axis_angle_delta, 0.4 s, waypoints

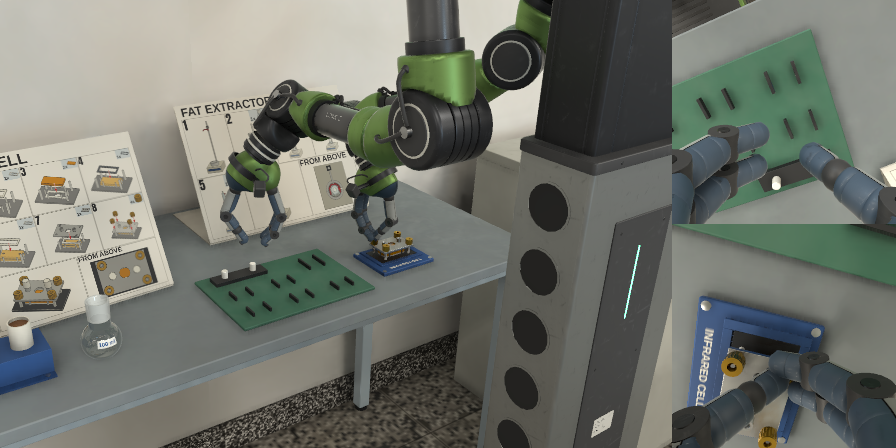R 398 -8 58, 0 0 -100, 94 33 0, 0, tips 0 -5 144, 12 -1 143, -12 9 147. L 361 286 139, 0 0 -100, 45 89 0, 20, tips 0 19 145, 12 -18 147, -12 -18 147. Base. Camera -678 854 681, 75 -53 -40, -57 -82 2

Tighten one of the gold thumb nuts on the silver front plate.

right position: 0.6 0.1 0.0; rotation: 0.01 0.01 -1.00 52.3; thumb: 0.0 2.0 -1.2; index: 0.0 -1.0 -0.6; middle: 0.0 -1.9 -1.0
left position: 0.0 0.0 0.0; gripper: 1.9; thumb: 0.0 0.0 0.0; index: 0.0 0.1 0.0; middle: 0.0 0.0 0.0
base: 0.0 0.0 0.0
